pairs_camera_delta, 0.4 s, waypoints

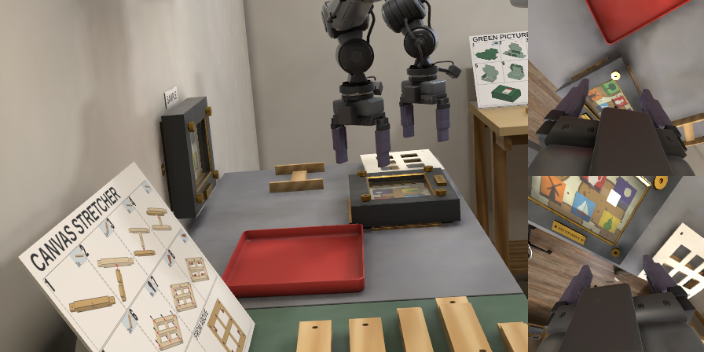R 369 -96 1768, 9 97 22, -58 -13 80, 94. L 199 -35 1569, 10 97 22, -72 -8 69, 94. Base. Camera 1349, -10 -97 -22

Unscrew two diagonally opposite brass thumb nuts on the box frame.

R: position x=+0 y=+5 z=+1 | L: position x=+1 y=+5 z=+1 | base forward=+0 left=+0 turn_left=+0.0
